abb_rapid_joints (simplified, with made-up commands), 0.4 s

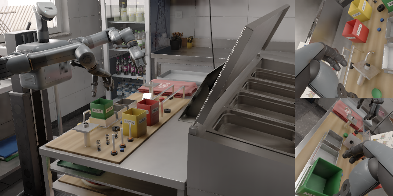R joints 66 80 -50 115 118 -65 -33, 521 -152 188, 2 1 -100, 16 99 2, 96, tips 17 -10 123, 29 104 124, 6 105 125, -13 40 66. L joints 67 90 -53 130 81 -58 14, 552 198 220, 18 18 -97, -72 70 -1, 61, tips 17 -7 124, 27 -85 125, 6 -86 125, -13 -40 67. Torso joints 632. Base. Camera 1389 -1451 649, -41 86 -31, 90 43 -2
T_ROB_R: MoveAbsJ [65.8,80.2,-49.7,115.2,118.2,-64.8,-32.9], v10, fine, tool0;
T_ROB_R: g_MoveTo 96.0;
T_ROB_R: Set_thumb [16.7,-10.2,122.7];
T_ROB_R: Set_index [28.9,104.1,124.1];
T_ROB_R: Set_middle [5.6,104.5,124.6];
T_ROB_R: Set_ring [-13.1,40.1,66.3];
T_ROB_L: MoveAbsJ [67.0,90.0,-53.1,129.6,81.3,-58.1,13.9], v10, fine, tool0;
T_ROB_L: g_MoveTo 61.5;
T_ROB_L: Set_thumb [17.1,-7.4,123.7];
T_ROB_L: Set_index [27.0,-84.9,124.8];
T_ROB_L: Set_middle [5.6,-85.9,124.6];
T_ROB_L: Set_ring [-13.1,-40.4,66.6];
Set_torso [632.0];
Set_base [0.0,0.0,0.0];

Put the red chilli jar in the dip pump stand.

T_ROB_R: MoveAbsJ [71.3,80.0,-52.2,105.4,114.9,-66.0,-23.6], v200, fine, tool0;
T_ROB_R: Set_thumb [16.8,-10.3,122.8];
T_ROB_R: Set_index [28.5,104.3,124.5];
T_ROB_R: Set_middle [5.6,104.9,124.6];
T_ROB_R: Set_ring [-13.3,40.3,65.5];
T_ROB_L: MoveAbsJ [66.9,73.8,-63.8,132.9,42.2,-70.4,34.3], v200, fine, tool0;
T_ROB_L: g_MoveTo 38.2;
T_ROB_L: Set_thumb [17.1,-19.1,123.7];
T_ROB_L: Set_index [26.0,-74.5,124.8];
T_ROB_L: Set_middle [5.6,-74.4,124.6];
T_ROB_L: Set_ring [-13.0,-40.4,66.5];
